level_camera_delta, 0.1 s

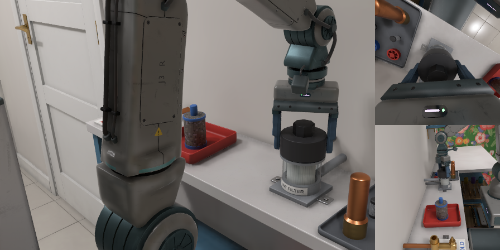R 202 344 716, 0 100 0, -96 0 29, 85. Camera 449, -2 38 93, 100 6 0

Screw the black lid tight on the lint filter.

R500500500500519500490
